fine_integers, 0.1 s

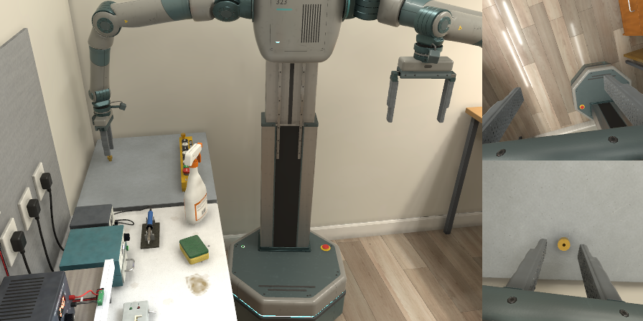R -43 -775 53, 0 0 -100, 100 7 0, 50. L 501 304 443, 0 0 -100, 0 -100 0, 128. Base. Camera 1694 -130 948, -88 -4 -48, -4 100 -1
-4329,-77501,5335,21448,22902,-7,4988,50146,30367,44281,-31415,-2,38,12800,0,0,0

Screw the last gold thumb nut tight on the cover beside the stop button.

-4107,-77502,3190,21347,22791,-190,4075,50122,30339,44302,-31422,1,17,12800,5,5,-3
